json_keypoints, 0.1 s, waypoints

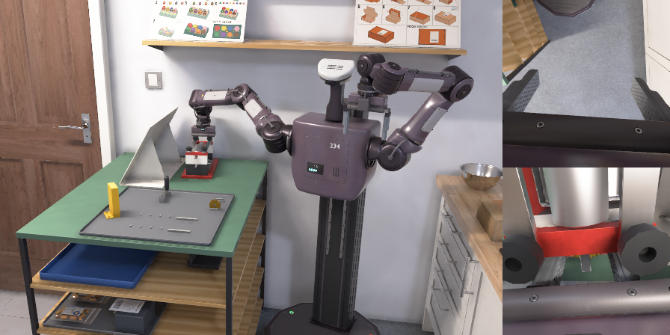R -195 -737 66, 3 1 -100, 42 -91 0, 49. L 258 164 384, 0 0 -100, 0 100 0, 110. Base. Camera 1738 558 779, -83 -44 -33, -48 88 2
{"right": {"points": [-199.4, -738.4, 186.2, -209.9, -705.3, 66.3, -180.8, -768.0, 66.4]}, "left": {"points": [258.3, 164.0, 504.4, 258.1, 229.0, 384.4, 258.1, 99.0, 384.4]}, "base": [0.0, 0.0, 0.000]}

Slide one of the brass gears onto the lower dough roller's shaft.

{"right": {"points": [-198.5, -737.6, 189.1, -210.4, -704.6, 69.2, -180.7, -767.0, 69.0]}, "left": {"points": [258.7, 164.2, 504.4, 258.5, 229.1, 384.4, 258.5, 99.1, 384.5]}, "base": [0.0, -0.2, 0.000]}
